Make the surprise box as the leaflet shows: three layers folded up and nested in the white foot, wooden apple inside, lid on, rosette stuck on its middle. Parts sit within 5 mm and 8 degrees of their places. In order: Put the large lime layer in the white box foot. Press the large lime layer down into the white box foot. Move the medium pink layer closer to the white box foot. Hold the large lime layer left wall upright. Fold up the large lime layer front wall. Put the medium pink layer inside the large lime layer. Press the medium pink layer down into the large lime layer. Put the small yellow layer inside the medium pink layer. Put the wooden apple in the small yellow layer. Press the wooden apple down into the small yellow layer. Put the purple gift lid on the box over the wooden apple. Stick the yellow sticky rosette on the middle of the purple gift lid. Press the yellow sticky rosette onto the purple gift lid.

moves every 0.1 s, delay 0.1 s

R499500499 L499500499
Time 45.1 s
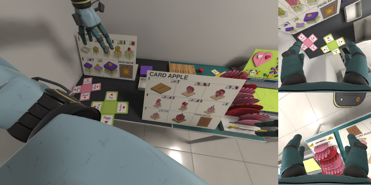C557 R624589259500600500414500551112t519434631i519566631m481566631r481434631e618549184 L452560355500600500586500448112t519566631i519434631m481434631r481566631e402512297

R500497499 L500497499
R500491499e500492501 L500491499e500491501
R500482499e500483501 L500482499e500482500
R499474499e500474501 L499474499e500474500
R499467499e500471501 L499467499e501470500
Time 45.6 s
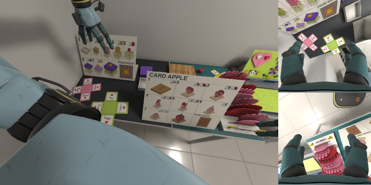C557 R624589259500600500414500551112t519434631i519566631m481566631r481434631e618549184 L452560355500600500586500448112t519566631i519434631m481434631r481566631e402512297

R499464499e501470502 L499464499e502469500
R499467499e501471502 L499467499e501470500
R500470499e500471501 L499471499e501471500
R500473499e500472501 L499473499e500472500
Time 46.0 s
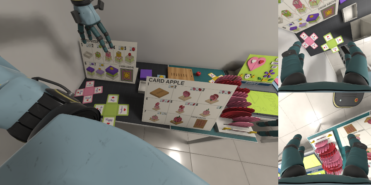C557 R624587259500600500414500551112t519434631i519566631m481566631r481434631e618549185 L452558355500600500586500448112t519566631i519434631m481434631r481566631e403512297

R500473499e500472501 L499472499e500472500
R499475499e500473500 L499474499e500473501
R499480499e500475500 L499480499e499476501
hold
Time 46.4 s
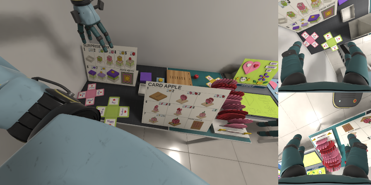C557 R624588259500600500414500551112t519434631i519566631m481566631r481434631e618549185 L452558355500600500586500448112t519566631i519434631m481434631r481566631e402512296

hold
hold
L500499499
hold
hold
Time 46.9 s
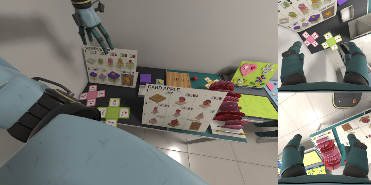C557 R624589259500600500414500551112t519434631i519566631m481566631r481434631e618549184 L452560355500600500586500448112t519566631i519434631m481434631r481566631e402512297

B501500501
B503497507
B508494518
B514490530
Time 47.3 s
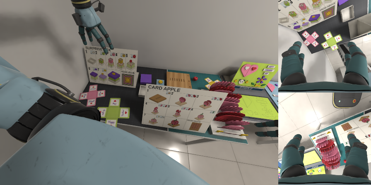C557 R624589259500600500414500551112t519434631i519566631m481566631r481434631e618549185 L452560355500600500586500448112t519566631i519434631m481434631r481566631e403512297

B519487540
B524483549
B528481558
B532479565
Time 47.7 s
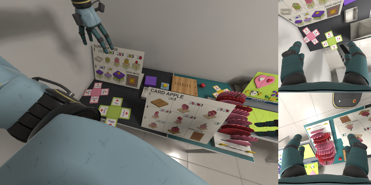C557 R624589259500600500414500551112t519434631i519566631m481566631r481434631e616549181 L452560355500600500586500448112t519566631i519434631m481434631r481566631e403512298

B534477571
B536476576
B538475579
B539475580
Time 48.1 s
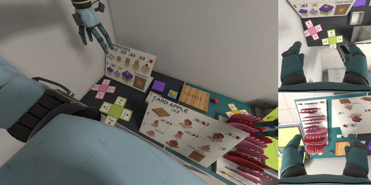C557 R624589259500600500414500551112t519434631i519566631m481566631r481434631e618549185 L452560355500600500586500448112t519566631i519434631m481434631r481566631e402512297

R499499500 B539475579
B537476577
B535477573
B532478568
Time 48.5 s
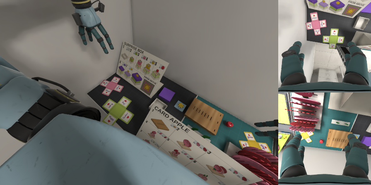C557 R624589259500600500414500551112t519434631i519566631m481566631r481434631e614549180 L452560355500600500586500448112t519566631i519434631m481434631r481566631e402512298

B529480561
B525483552
B521486543
B516489533
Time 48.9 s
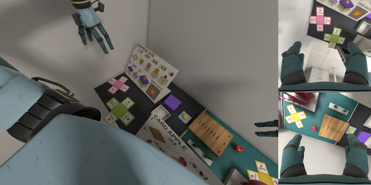C557 R624589259500600500414500551112t519434631i519566631m481566631r481434631e615549182 L452560354500600500586500448112t519566631i519434631m481434631r481566631e401512297

B510492522
B505496511
hold
hold
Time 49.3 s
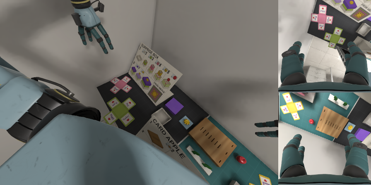C557 R623589259500600500414500551112t519434631i519566631m481566631r481434631e617549184 L452560354500600500586500448112t519566631i519434631m481434631r481566631e401512296

hold
L500500500
hold
hold
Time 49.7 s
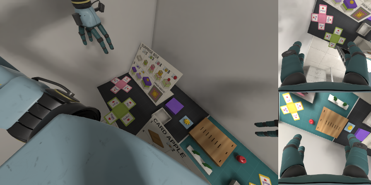C557 R624589259500600500414500551112t519434631i519566631m481566631r481434631e618549185 L452560355500600500586500448112t519566631i519434631m481434631r481566631e403512297

hold
hold
hold
hold
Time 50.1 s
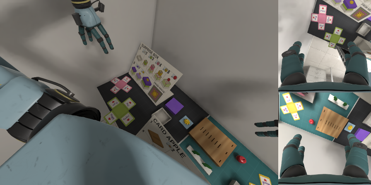C557 R624589259500600500414500551112t519434631i519566631m481566631r481434631e618549184 L452560355500600500586500448112t519566631i519434631m481434631r481566631e402512297

hold
hold
L498501499500498500500
L496505500500493500500
L493511501500487501500e496507502
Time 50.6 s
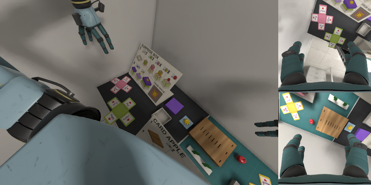C557 R624589259500600500414500551112t519434631i519566631m481566631r481434631e618549184 L452560355500600500586500449112t519566631i519434631m481434631r481566631e402512296

L490519502499480501500e494512504
L487526503499473502500e492516505
L486533503499466502500e491519506
L485539502499460503500e490523507
